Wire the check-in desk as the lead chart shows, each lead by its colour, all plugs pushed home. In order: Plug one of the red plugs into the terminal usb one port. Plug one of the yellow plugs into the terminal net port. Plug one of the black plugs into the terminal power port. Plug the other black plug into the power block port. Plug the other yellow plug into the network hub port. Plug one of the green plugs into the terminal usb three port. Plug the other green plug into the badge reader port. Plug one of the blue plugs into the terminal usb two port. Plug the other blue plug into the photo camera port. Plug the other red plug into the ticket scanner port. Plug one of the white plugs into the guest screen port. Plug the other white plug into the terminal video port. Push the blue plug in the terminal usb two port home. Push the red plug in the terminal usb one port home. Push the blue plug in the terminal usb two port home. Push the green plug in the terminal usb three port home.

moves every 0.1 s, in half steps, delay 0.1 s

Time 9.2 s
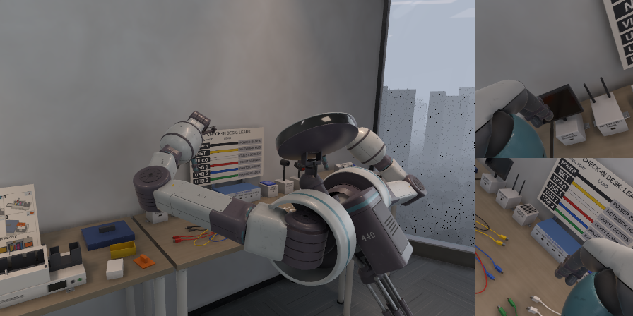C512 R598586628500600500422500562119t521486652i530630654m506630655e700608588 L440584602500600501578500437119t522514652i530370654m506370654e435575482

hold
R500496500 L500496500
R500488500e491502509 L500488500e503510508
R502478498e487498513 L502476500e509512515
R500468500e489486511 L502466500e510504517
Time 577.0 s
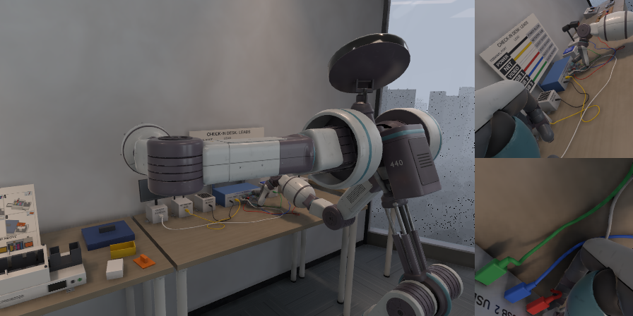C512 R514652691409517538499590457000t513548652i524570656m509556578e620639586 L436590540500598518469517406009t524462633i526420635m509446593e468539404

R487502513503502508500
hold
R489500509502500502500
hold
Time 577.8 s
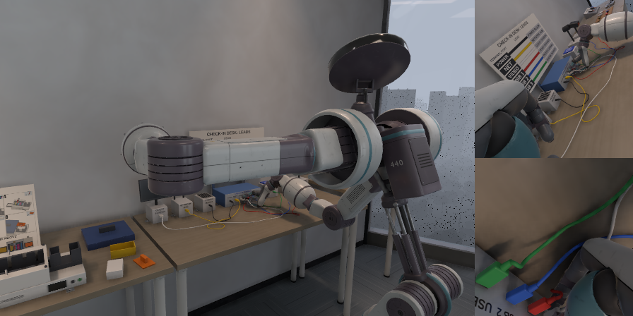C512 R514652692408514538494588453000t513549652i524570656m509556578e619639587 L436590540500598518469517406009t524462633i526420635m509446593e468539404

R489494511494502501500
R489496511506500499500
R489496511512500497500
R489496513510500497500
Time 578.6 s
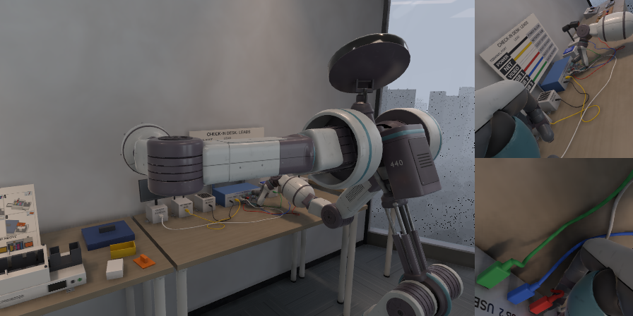C512 R514652692409515538495588452000t512549651i524570656m509556578e619638587 L436590540500598518469517406009t524462633i526420635m509446593e468539404

R495500506500500500500t512527489i506467485m500500501
R493496507t511515495i503480492m500499505
Rt510497500i500501498m500500507
R493494507t508488502i498511500m500498510
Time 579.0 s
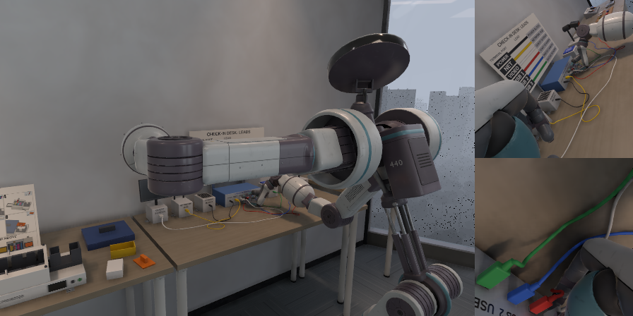C512 R514652692409516538495587452000t512549651i524571656m509555581e619638588 L436591540500598518469517406009t524462633i526420635m509446593e468539404

Rt510487502i499509499m500500505
R500494504t509486502i499507499m500500503
R512494501t510484503i500504499m500500503
R526492499t509484503m500500503
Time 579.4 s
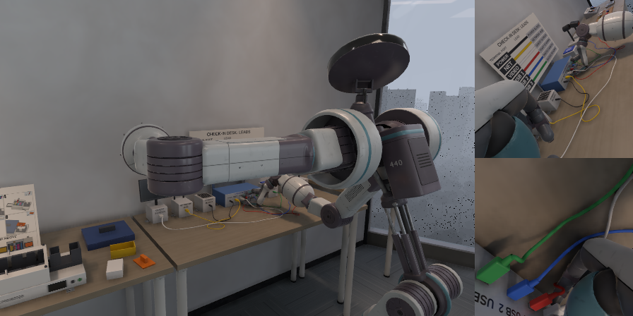C512 R514651692409515538495588452003t518545651i523580655m509555588e619638588 L436591540500598518469517406009t524462633i526420635m509446593e468539404

R549480489t508486503i500499500m500500503
R566460481t505490502m500500503
R569434475t498502500m500500502
R561416474t495507499i500498500
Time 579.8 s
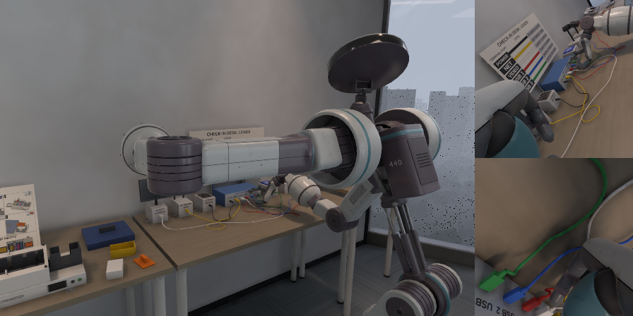C512 R527642688409515538495588452018t527529654i523580655m509554593e626642584 L436591540500598518469517406009t524462633i526420635m509446593e468539404

R546420479t495508499
R534438485
R521458492e513498509
R510472497t499501500
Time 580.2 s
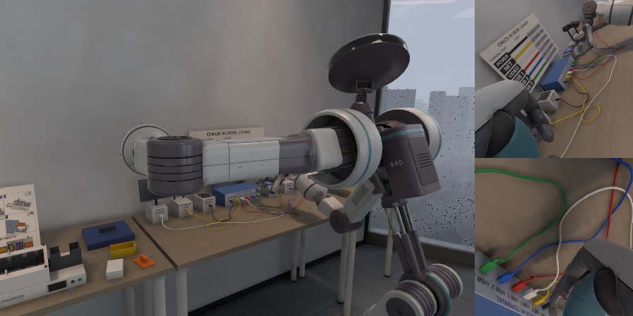C512 R534629685409515538495588452010t522537653i523579655m509554593e629643584 L436591540500598518469517406009t524462633i526420635m509446593e468539404

R504486498
hold
hold
hold
Rt500499501i500503501
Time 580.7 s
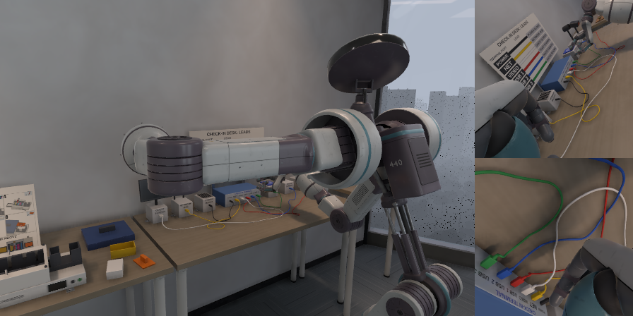C512 R535627684409515538495588452010t521537653i523579655m509554593e630643586 L436591540500598518469517406009t524462633i526420635m509446593e468539404

R502500500t500488503i499515503
Rt500470502i498531502
Rt500458499i498538499
Rt501464497i500534496
Rt500476496i500521496
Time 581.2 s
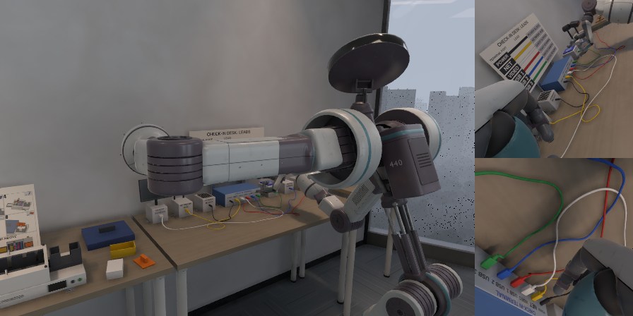C512 R535627684409515538495588452051t521511656i521608657m509555593e630643586 L436591540500598518469517406009t524462633i526420635m509446593e468539404

hold
Ri500503499
hold
hold
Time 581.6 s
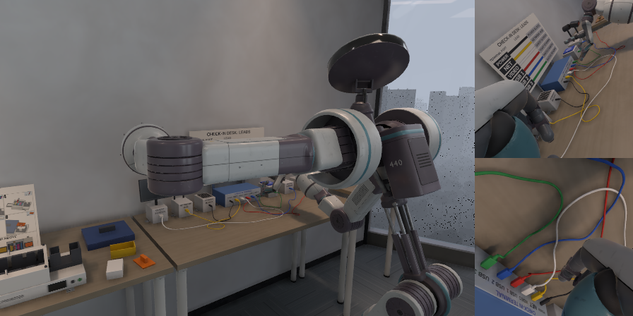C512 R535627684409515538495588452085t521487652i522629653m509555593e630643586 L436591540500598518469517406009t524462633i526420635m509446593e468539404

hold
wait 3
R494504499506502497500t500507501i500497501
R490508499515502491500t501511501i500494501
R486512497528502481500t500513501i500491501
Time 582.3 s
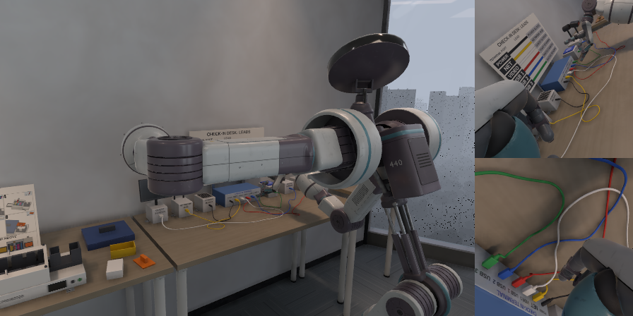C512 R535627684409516539496589455080t521491653i522627653m509555593e630643585 L436591540500598518469517406009t524462633i526420635m509446593e468539404

R484512496539504470500t500512500i500490500
R482512496548502463500t500511500i500491499
R482512498552496461500t500511500i500491500
R484512498551490457500t500509497i500490500e534494523
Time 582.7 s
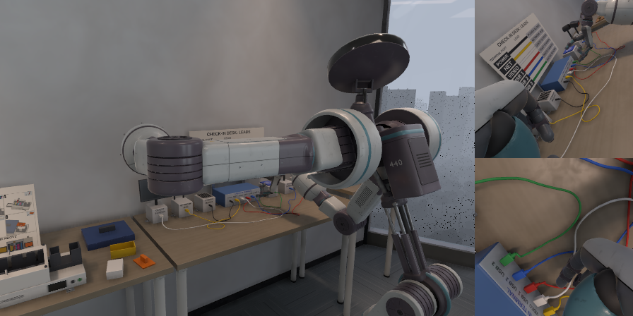C512 R531630684414523545517597484058t522506653i522614654m509555593e633644585 L436591540500598518469517406009t524462633i526420635m509446593e468539404

R484514498549486455500t501510490i500489496e531488531
R486510501545484452500t502511483i501489490e522480538
R484508498539482450500t502509485i502490486e514474544
R482508498533480447500t501506489i502491485e501466548
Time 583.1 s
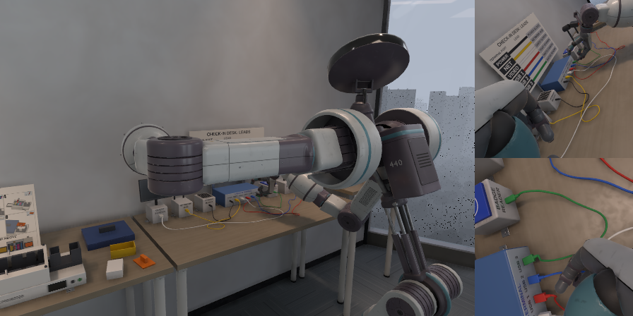C512 R528633684419535546549584522036t523520641i522599648m509555593e640641591 L436591540500598518469517406009t524462633i526420635m509446593e468539404

R482510498528482442500t500506495i502491490e489462551
R482508500522484440500t500508498i501491495e473456552
R478508500518488438500t500510499i501490499e457452548
R476508498517492435500i501495500e441448542
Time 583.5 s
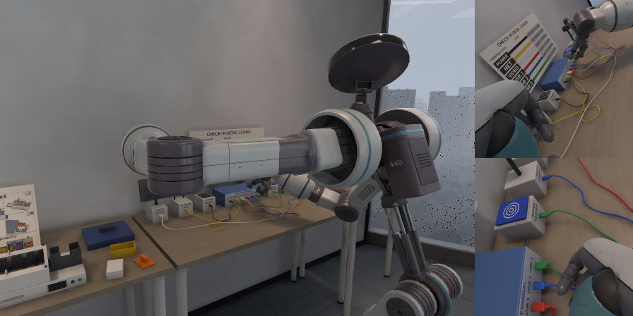C512 R525636684433559546575550544022t524529633i525587635m509555593e638633602 L436591540500598518469517406009t524462633i526420635m509446593e468539404

R474510495515498435500i501495500e430448533
R476510498512502445500t501500500i500496500e431456523
R480510498508504459500t500499500e439464512
R484512498505504474500t500501500
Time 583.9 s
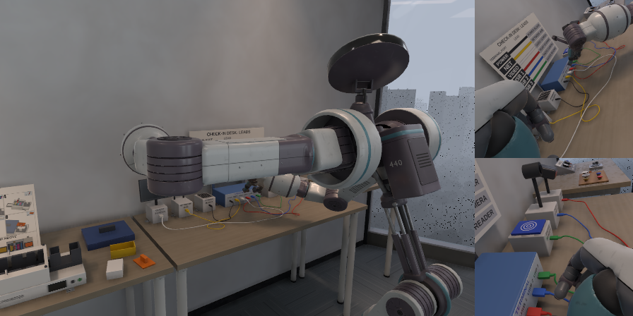C512 R521640684466577553588506548013t524534633i526580635m509555593e621621610 L436591540500598518469517406009t524462633i526420635m509446593e468539404

R486510499503502488500
R492508497t500503499i500496498m500500499
R498502500500500498500t500501500i500500499m499500500
Rt500501500i500499500m499500500
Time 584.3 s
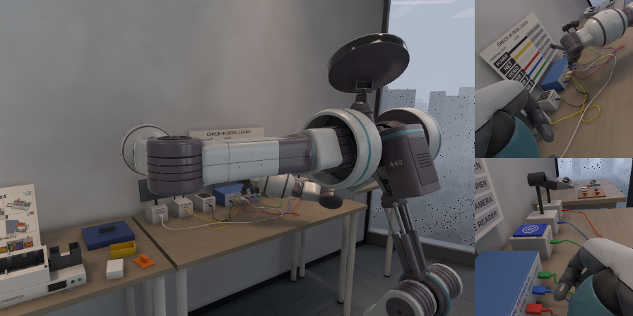C512 R519641684471578555588500547010t524536633i526578635m509555593e618620609 L436591540500598518469517406009t524462633i526420635m509446593e468539404

Rt500501501i500502501m500500501
R500502500500500502500i500499501
R502504504498500504500i500500501
R503508508495500508500t500504498i500496498m500500498
R505512515491498513500t500501500i500499500m500500499
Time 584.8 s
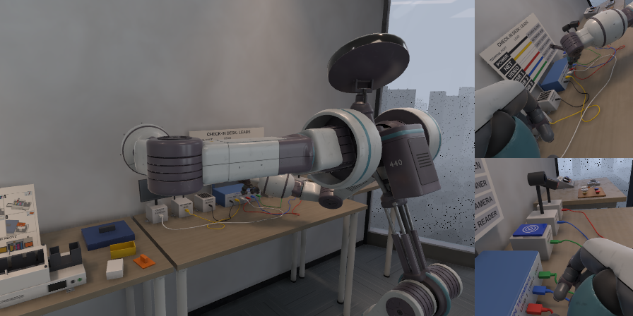C512 R519641684470579554588501547009t524537633i526578636m508554593e618620609 L436591540500598518469517406009t524462633i526420635m509446593e468539404

R508518521488498519500t500502499i500498499
R508520525486498521500t501506498i501494498m500500498
R508522523486498521500t500500501i500501500m500500501
R506524519488498519500t500500501i500502501e522510500
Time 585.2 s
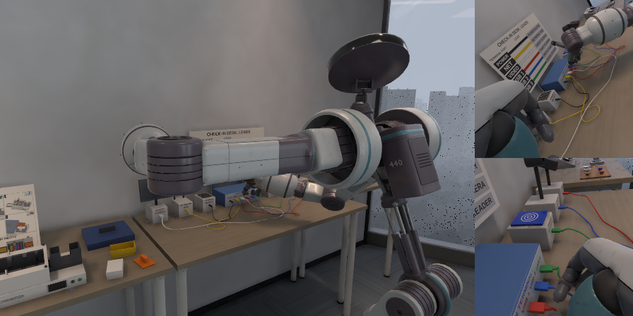C512 R520645688460579547587516547005t524540632i527575634m508554592e621622609 L436591540500598518469517406009t524462633i526420635m509446593e468539404

R506526517488498519500
R504528517491498513500
R501530512
R499524506500500502500
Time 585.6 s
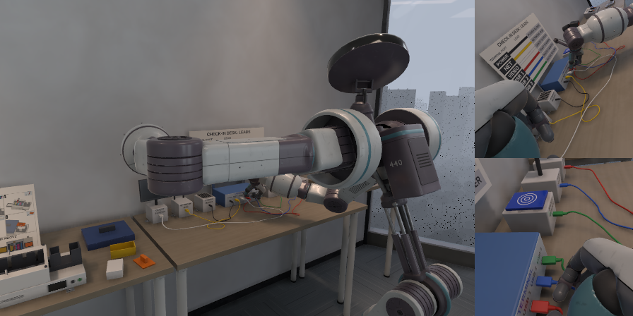C512 R521650691450577539583531547005t525540633i527577635m508554593e625624608 L436591540500598518469517406009t524462633i526420635m509446593e468539404

R500516502
R500510502
hold
Ri499501501
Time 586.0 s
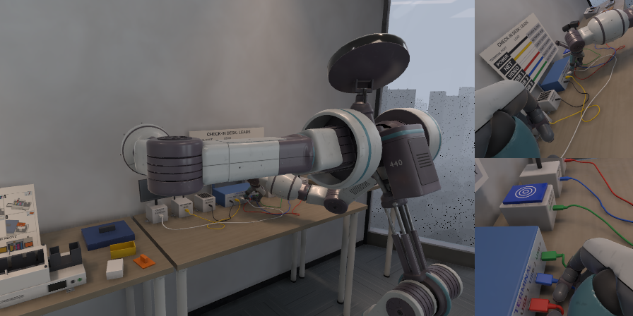C512 R521654692449576540583531546005t525540633i527576635m508554593e625625607 L436591540500598518469517406009t524462633i526420635m509446593e468539404

hold
hold
hold
hold
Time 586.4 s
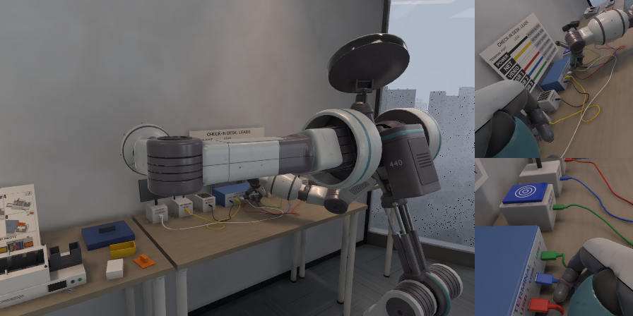C512 R521654692449576540583531546005t525540633i526577636m508554593e625625607 L436591540500598518469517406009t524462633i526420635m509446593e468539404

Rt499503500i500497500
Rt500505500i501495500
Ri501495500
Rt500504500i501495500
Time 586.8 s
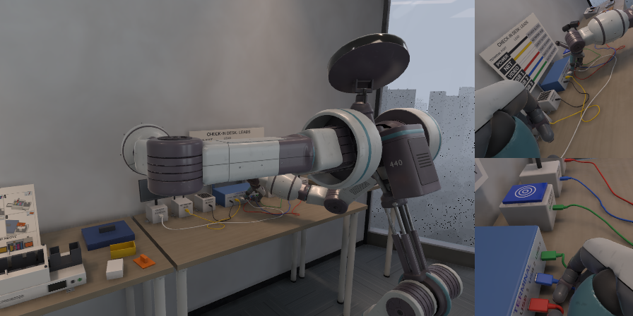C512 R521654692449576540583531546001t524543633i527574636m508554593e625625607 L436591540500598518469517406009t524462633i526420635m509446593e468539404

Rt500503500i501495500
Rt499503500i500495500
Rt500504500i501495500
Rt500504500i500500499
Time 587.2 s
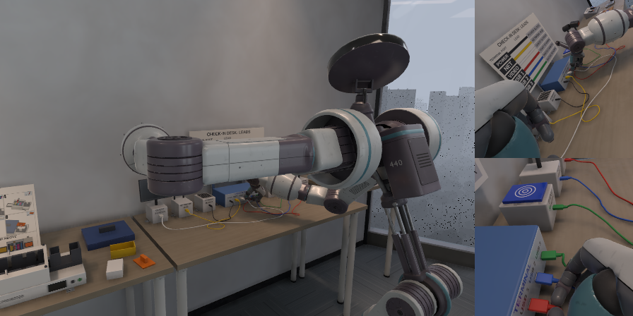C512 R521654692449576540583531546000t524545634i527568636m508554593e625625607 L436591540500598518469517406009t524462633i526420635m509446593e468539404

Rt500505499
Rt500502498i500497498
Rt501503498i501494498m500500497
Rm500499496
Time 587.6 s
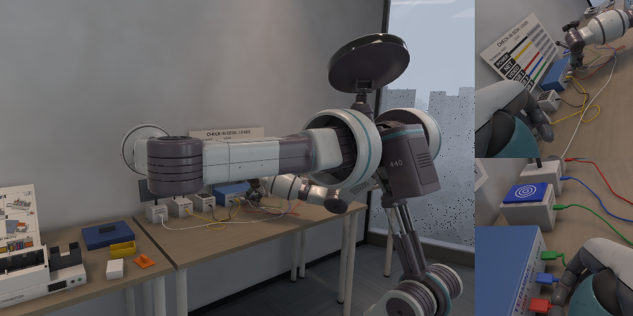C512 R521654692449576539583531546000t524548634i527569636m508554593e625625607 L436591540500598518469517406009t524462633i526420635m509446593e468539404

hold
Rm500500496
hold
Rm500500497
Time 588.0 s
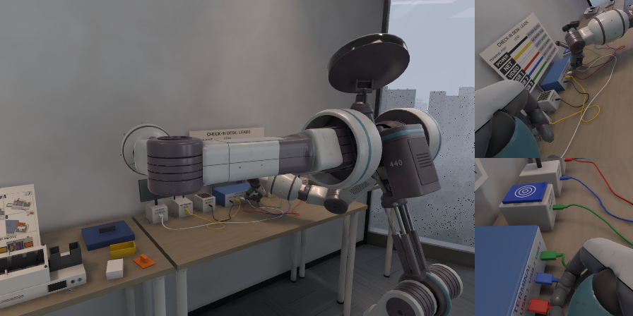C512 R521654692449576539583531546000t524547634i528567636m509554588e625625607 L436591540500598518469517406009t524462633i526420635m509446593e468539404

Rm500500498
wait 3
R498500502m500500502
hold
R498500502m500500502
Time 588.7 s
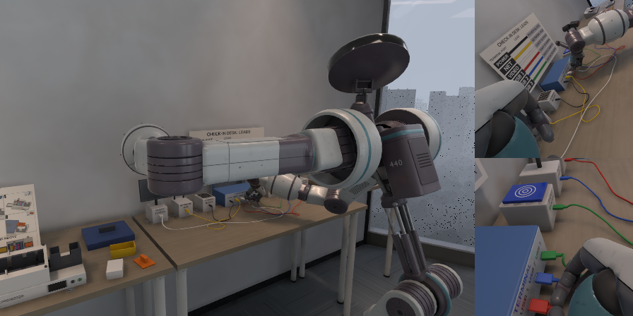C512 R521654692449576539583531546000t524547634i528567636m509554586e625625607 L436591540500598518469517406009t524462633i526420635m509446593e468539404

hold
R496502504m500500501
Rt500504498i500495498
R495500506
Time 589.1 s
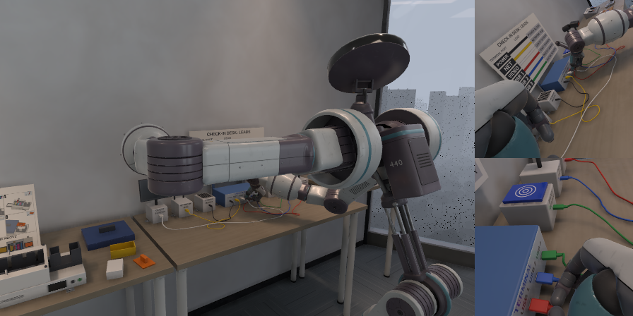C512 R521654692449576540583531546000t524547634i528567636m509554588e625625607 L436591540500598518469517406009t524462633i526420635m509446593e468539404

R495500508t501505497i501494497
R493500507t501506497m500500499
R493502509i501493497
R493502509t501507497
